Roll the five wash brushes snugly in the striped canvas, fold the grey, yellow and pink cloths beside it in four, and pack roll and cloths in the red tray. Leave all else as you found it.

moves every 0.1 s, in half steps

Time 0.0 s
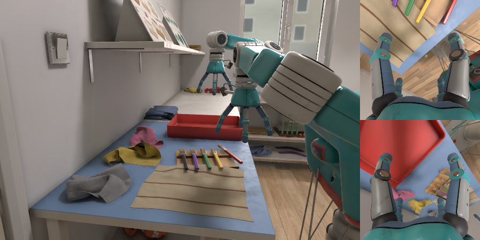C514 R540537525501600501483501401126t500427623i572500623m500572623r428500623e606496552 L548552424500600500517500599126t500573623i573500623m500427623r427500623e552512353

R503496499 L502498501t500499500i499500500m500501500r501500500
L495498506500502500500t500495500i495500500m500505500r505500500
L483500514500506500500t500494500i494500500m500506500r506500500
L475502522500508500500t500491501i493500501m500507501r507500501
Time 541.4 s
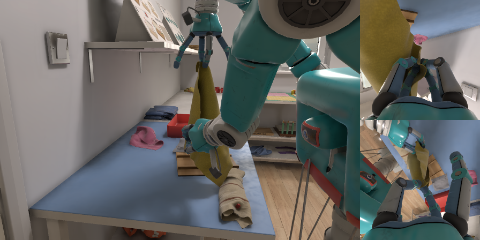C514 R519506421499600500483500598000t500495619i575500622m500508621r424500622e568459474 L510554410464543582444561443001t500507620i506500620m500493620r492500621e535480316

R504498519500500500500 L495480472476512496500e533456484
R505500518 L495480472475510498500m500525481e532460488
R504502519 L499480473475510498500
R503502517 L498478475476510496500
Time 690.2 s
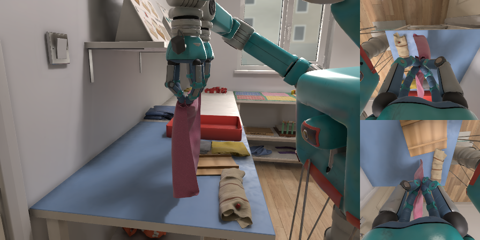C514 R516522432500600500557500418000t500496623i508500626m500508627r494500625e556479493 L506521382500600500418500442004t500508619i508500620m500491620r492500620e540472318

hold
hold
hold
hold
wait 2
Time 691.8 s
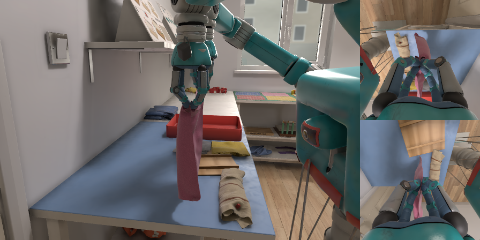C514 R518521433500600500558500419000t500496623i508500626m500508627r494500625e557479494 L509524382500600500418500442004t500508619i508500620m500491620r492500620e540472317

R511492500 L511508500
R510492502 L513508501
R512492503 L513508499
R514492502 L513506499
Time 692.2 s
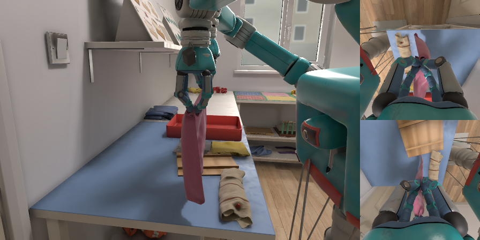C514 R520520434500600500558500419000t500496623i508500626m500508627r494500625e558478495 L511526382500600500418500442004t500508619i508500620m500491620r492500620e541472316

R513492501 L512506499
R511492500 L511506500
R508494501 L506504501
hold
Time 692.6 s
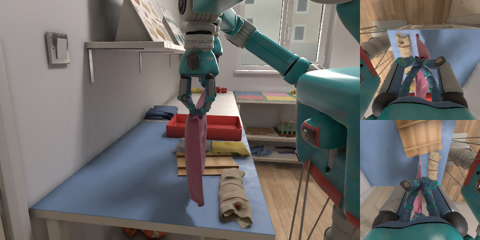C514 R522519434500600500558500419000t500496623i508500626m500508627r494500625e558477496 L512528382500600500418500442004t500508619i508500620m500491620r492500620e541472315

hold
hold
hold
hold
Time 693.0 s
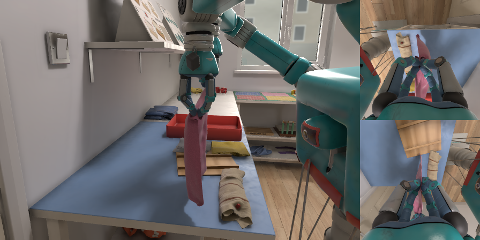C514 R522519434500600500558500419000t500496623i508500626m500508627r494500625e558477496 L512528382500600500418500442004t500508619i508500620m500491620r492500620e541472315

hold
hold
hold
hold
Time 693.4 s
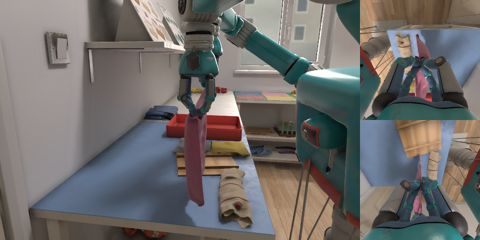C514 R522519434500600500558500419000t500496623i508500626m500508627r494500625e558477496 L512528382500600500418500442004t500508619i508500620m500491620r492500620e541472315

hold
hold
hold
hold
hold
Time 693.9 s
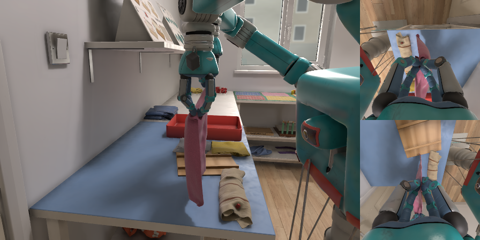C514 R522519434500600500558500419000t500496623i508500626m500508627r494500625e558477496 L512528382500600500418500442004t500508619i508500620m500491620r492500620e541472315

R498510499501500503500 L499518502501500503500e499500502
R496522500 L497536503
R492528503500502504500 L494538504500500504500
R488526503500502504500e498506504 L490530502502500505500
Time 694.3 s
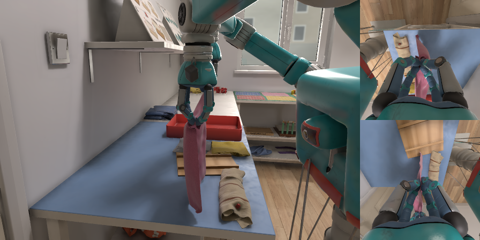C514 R521523434498600500558501418000t500496623i508500626m500508627r494500625e558479497 L511534382498600500418499442004t500508619i508500620m500491620r492500620e540473316

R486522502501500507500 L488522501501500507500
R482518501502500510500 L486520502501500507500
R481520504502500510500 L483518503502500510500
R480520506502500510500 L481520503502500510500
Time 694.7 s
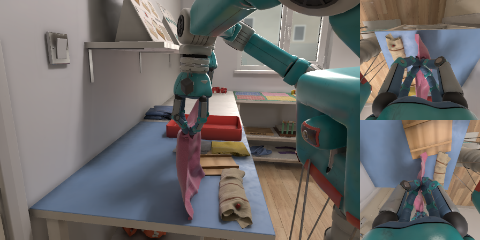C514 R516529435493600502557506418000t500496623i508500626m500508627r494500625e557480497 L507539383493600501418495442004t500508619i508500620m500491620r492500620e538475316

R479518504500500509500 L481518503502500510500
R479516502500500509500 L483518503502500510500
R479518504502500510500 L482518505502500510500
R481518504501500512500 L481518504502500510500
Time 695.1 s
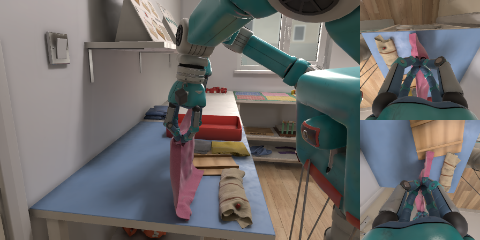C514 R511533436486599502557510419000t500496623i508500626m500508627r494500625e556482497 L503544384486599503419490442004t500507619i508500620m500491620r492500620e537477316

R481518504501500512500 L481518503501500512500
R479516504502500510500 L481518503501500512500
R479516502502500510500 L481518503502500510500
R479518504502500510500 L481516503502500510500
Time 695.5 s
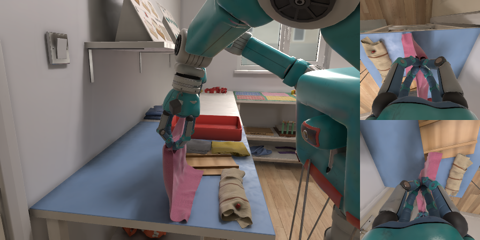C514 R506537436478598504556515419000t500496623i508500626m500508627r494500625e555484498 L498548385478598504420485442003t500507619i508500620m500491620r492500620e536478317

R481518504500500509500 L482516505502500510500
R481518504500500509500e496504498 L483518503500500509500
R479516504502500510500 L481518503500500509500
R479516504502500510500 L481516503502500510500
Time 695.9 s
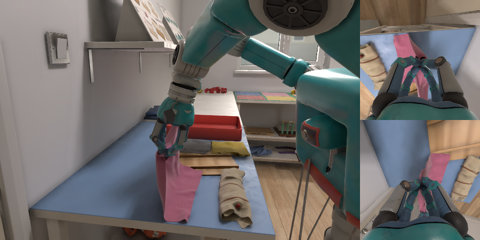C514 R501542437472596505555520419000t500496623i508500626m500508627r494500625e554486497 L494552385472596505421480442003t500507619i508500620m500491620r492500620e534480319

R479518504500502509500 L481518503503500508500
R481518504500502509500 L481518504501500507500
R479518504503500508500 L481516504500500509500
R479516504503500508500 L481516503503500508500
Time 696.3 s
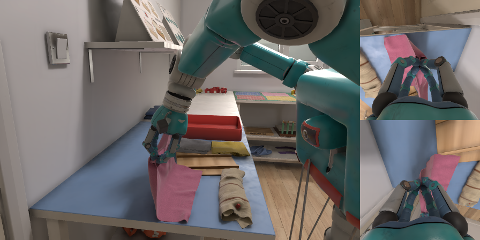C514 R496546438466594506553524419000t500496623i508500626m500508627r494500625e552488497 L489557386466594506422476442003t500507619i508500620m500491620r492500620e533482320

R479516504501500507500 L481516503502500505500
R479518504499500506500 L481518503502498505500
R479518504500500504500 L481516504499500506500e494508515
R479516504500500504500 L481516504500500504500e494508515
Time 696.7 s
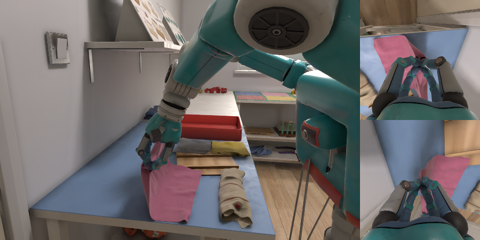C514 R491551439463593506552527419000t500496623i508500626m500508627r494500625e551491496 L484561387462592506424473441003t500507619i508500620m500491620r492500620e531484322

R479516504 L481516504
R478516505501500503500 L479518502501500503500
R479516504501500503500 L479516504500500504500
R479516504 L481514504
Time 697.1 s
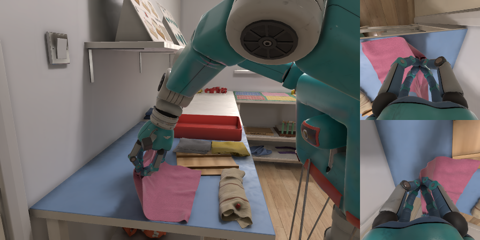C514 R486555440461592507552528419000t500496623i508500626m500508627r494500625e549494495 L480565388460592507424472441003t500507619i508500620m500491620r492500620e529487324

R478516505501500503500 L481514504
R476514505 L479514504
R477514503 L479514504
R476514505 L481514504
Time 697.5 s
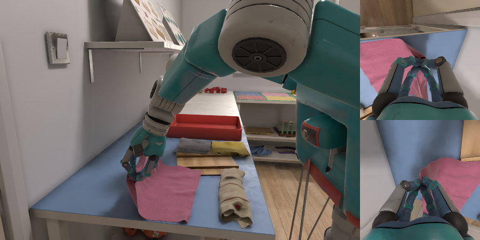C514 R481559441460591507552529419000t500496623i508500626m500508627r494500625e547497494 L475569389460591507424471441003t500507619i508500620m500491620r492500620e527491326

R476514505498500499500 L481512504
R474512504499500497500 L479510504501500498500
R473510506499500497500 L477510503500500496500
R476510505500500496500e491508481 L479508504
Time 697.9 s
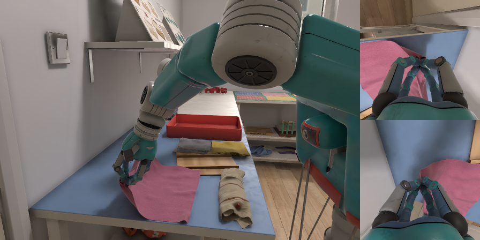C514 R475562442462592506552527419000t500496623i508500626m500508627r494500625e545501491 L470572389462592507424473441003t500507619i508500620m500491620r492500620e526496329

R486504502e495504487 L488504503
R496498500 L497498501500500500500
hold
hold
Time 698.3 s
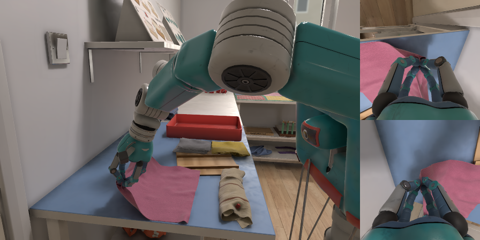C514 R473563442463593506553527419000t500496623i508500626m500508627r494500625e544502489 L468573390463592507423473442003t500507619i508500620m500491620r492500620e525497330

hold
R514494498 L505498498
R526494496 L510498498499500497500
R530492496 L512498497
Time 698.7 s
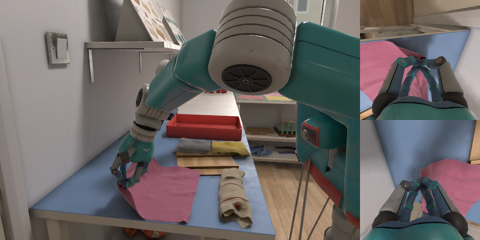C514 R476563442463593506553527419000t500496623i508500626m500508627r494500625e545501491 L469573390464593506423474442003t500507619i508500620m500491620r492500620e525497329

R528494495 L512498497
R528496495 L512498497
R528498495 L514498498
R526498496 L514498498
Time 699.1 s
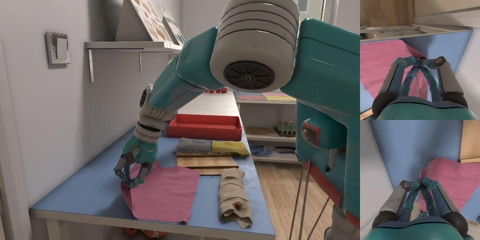C514 R482563441463593506553527419000t500496623i508500626m500508627r494500625e546499493 L472574389464593506423474442003t500507619i508500620m500491620r492500620e526496328

R526500496498500499500 L514500498
R527502494499500497500 L514500498501500498500
R527506494 L517502497499500497500
R527506494500500496500 L517504497499500497500
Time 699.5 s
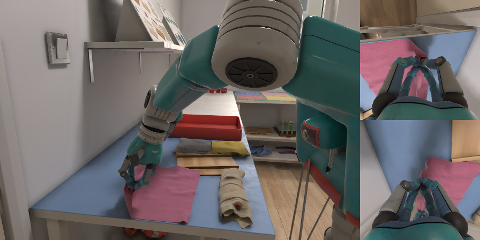C514 R487564440464593506553526419000t500496623i508500626m500508627r494500625e547499495 L475574389465593506423475442003t500507619i508500620m500491620r492500620e526495327

R526508496e503496503 L515504496499500497500
R524508495499500497500e503496503 L514504498
R524506495499500497500e503496503 L514504498499500497500
R524508495 L513502499500500496500
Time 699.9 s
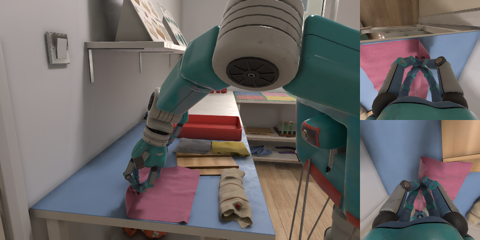C514 R492566439467594505553524419000t500496623i508500626m500508627r494500625e548498496 L478576388467594506422476442003t500507619i508500620m500491620r492500620e526495327

R524510495501500498500 L512504499
R523512497499500497500 L512506497
R523512497499500497500 L512506497499500497500
R521514496 L512504499
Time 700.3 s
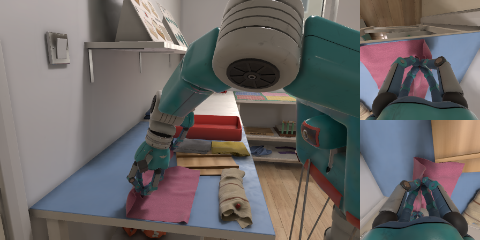C514 R497569438468595505554523419000t500496623i508500626m500508627r494500625e548498497 L480578388469595505422478442003t500507619i508500620m500491620r492500620e526496326

R521514496501500498500 L512506499
R521516496499500497500 L512506497501500498500
R519516496499500497500 L512506497
R519516496499500497500 L513506499499500497500
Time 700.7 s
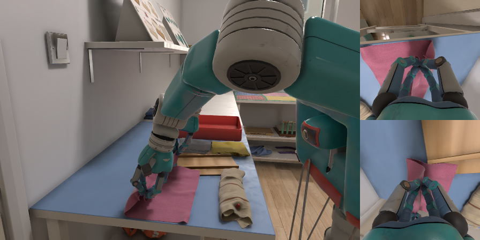C514 R501573437470595505554521419000t500496623i508500626m500508627r494500625e548500498 L482580387470595505422478442003t500507619i508500620m500491620r492500620e526496326

R519514496499500497500 L513508499499500497500
R519516497499500497500 L513508499499500497500
R517516497 L512508497499500497500
R517518497499500497500 L512508497500500496500e500498504
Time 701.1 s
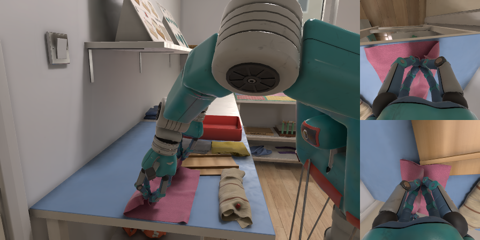C514 R505577437471596504555520419000t500496623i508500626m500508627r494500625e547502498 L485582387472596505421480442003t500507619i508500620m500491620r492500620e526497326

R517518497500500496500 L512508497e500498504
R517518497 L513508499e499502502
R517518497501500498500 L514510498499500497500
R517518497 L512508497
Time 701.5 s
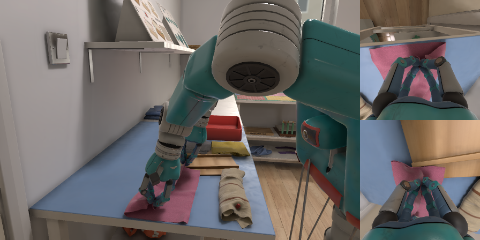C514 R508582436473596504555519419000t500496623i508500626m500508627r494500625e547504498 L487585386474597504421481442003t500507619i508500620m500491620r492500620e525497326

R516518498499500497500 L512508499
R510510498 L509504500
L504500500501500498500
hold
